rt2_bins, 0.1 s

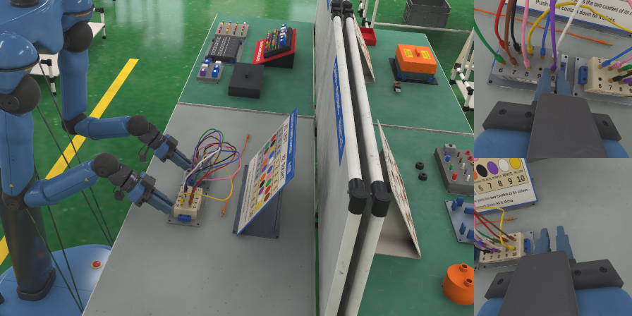R 487 -208 147, 82 0 -58, 0 -100 -1, 15. L 481 118 78, 77 0 -64, 0 -100 0, 12. Base. Camera 775 -1436 1189, -6 83 -56, 99 11 6

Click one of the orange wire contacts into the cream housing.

0 128 128 128 128 128 128 213 121 128 134 128 130 128 221 128 128 128
